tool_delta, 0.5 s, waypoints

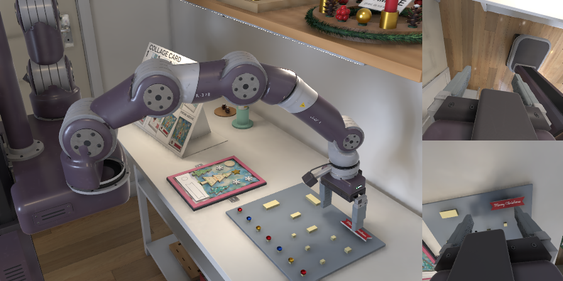R 300 665 826, 9 100 3, 49 -2 -87, 94. L -518 594 1324, 0 100 -1, 49 -1 -87, 94. Base. Camera 1495, -1 48 88, 100 3 0

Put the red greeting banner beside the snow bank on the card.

R514537506498501500500 L500500500 B500500500
